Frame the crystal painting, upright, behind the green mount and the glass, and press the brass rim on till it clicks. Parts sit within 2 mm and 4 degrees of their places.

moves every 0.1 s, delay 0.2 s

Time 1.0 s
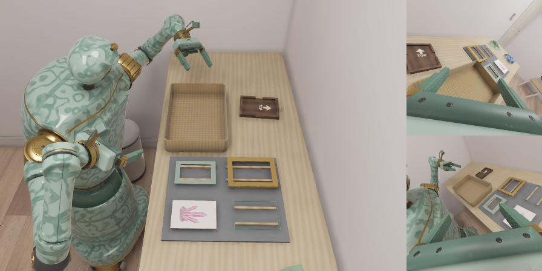C546 R446675411542551575582514444110e404711345 L497700535548544424428472437110e429729602

hold
R499497500e495496499 L499497500
R498492501e487487497 L498492501e502495500
R497484501500500499500e481478497 L498485501500500499500e502490500
R497478501e480472498 L498478501e502483501
R498473501e482468500 L498473501e504477502
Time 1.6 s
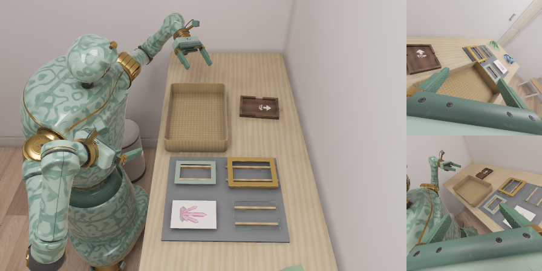C546 R446671411543551575582514444110e399706344 L497696535548544424427472437110e429726602

R499473500e485467501 L499473500e503475503
R500475500e487470502 L500475500e501475503
R500476500e488472502 L500476500e500476503
R499478500e489474502 L500478500e499477502
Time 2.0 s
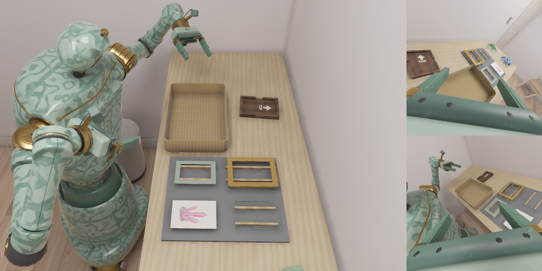C546 R445658412543550575582513445110e393692344 L496684535548544424427472437110e431716603

R500477499e490474502 L500478500e499477502
R500479499e491475502 L500479500e498478502
R500480500e491476502 L500479500e499478502
R500480500e492476502 L500480500e499479502
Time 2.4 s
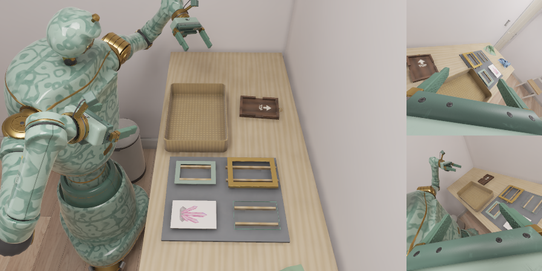C546 R445650412543550575582513444110e388681345 L496676535548544424427472437110e431705604

R500481500e493477502 L500481500e499480501
R501482500e493478502 L500482500e499481501
R502484499e492479502 L501484500e499482500
R501490499e491483502 L501490500500500501500e497486499
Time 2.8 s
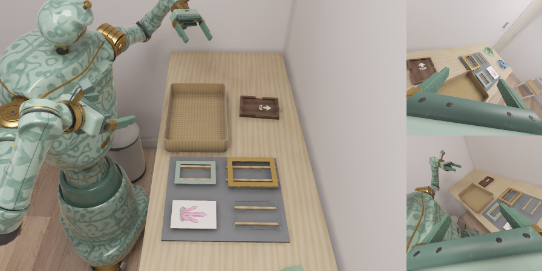C546 R446642412543550575582514444110e385671346 L497667535548544424427472437110e430696605

R501496499e493491501 Le498494499
hold
hold
hold
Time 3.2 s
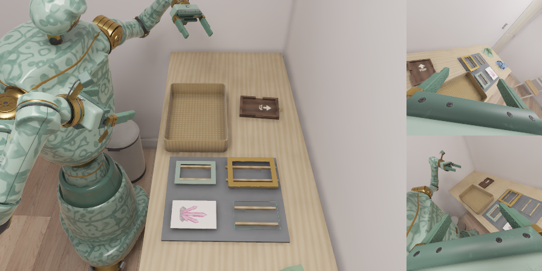C546 R446640411543550575582514444110e382667347 L497665535548544424427471437110e430693605

hold
B500500499
L500499500 B502498490
B504494475
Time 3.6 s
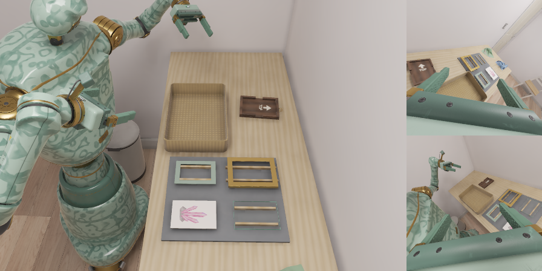C546 R446640411543550575582513444110e382667347 L497665534548544424427471438110e430693605

B507491459
B509488446
B511486437
B512484432
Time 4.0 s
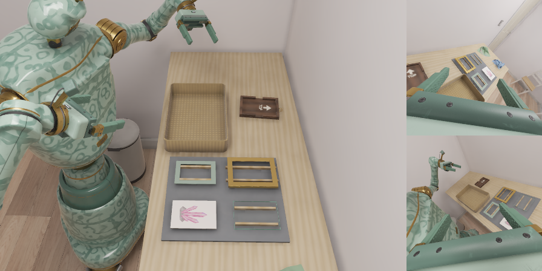C546 R437640396552550569574513434110e368667342 L504665512537544418420471448110e444693593

B512484430
B511485433
B510487442
B508489453
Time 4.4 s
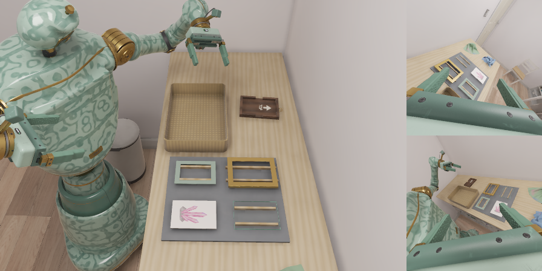C546 R419640377565550557559514420110e340667338 L508665476520544413411472465110e466693568

R500499502500500501500 B506492468
B503496484
hold
hold
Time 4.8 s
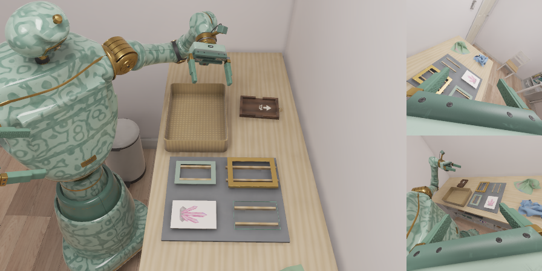C546 R411640370569551551552514416110e326667337 L507665462513544411408472472110e475693554

hold
hold
hold
L500500500
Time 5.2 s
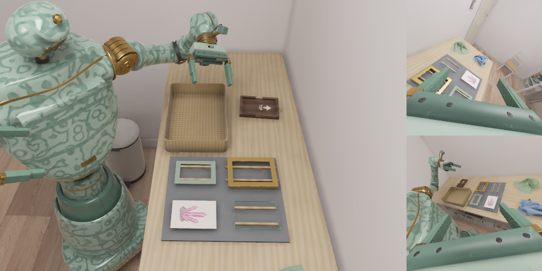C546 R411640370569551551552514416110e327667337 L508665462513544411408472472110e475693554

L501502500500500502500
L502504498500499504500
L502507496500498506500e502506495
L503510494500498508500e503509492
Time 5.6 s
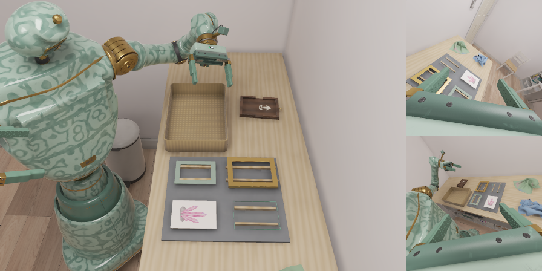C546 R411640370569551551552514416110e327667337 L508666462512545411410468471110e475693554

L504514492500498511500e504510491
L504516490500497513500e504511489
L504519487500497515500e505512487
L502521483501498516500e506512485
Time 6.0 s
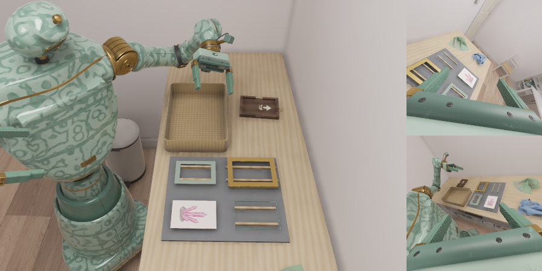C546 R411640370569551551552514416110e327667337 L510672459508546412416455469110e476697550

L501524479502498518500e507513482
L499526476503498519500e508513479
L496528472504498520500e509513477
L492528468505498520500e510513474
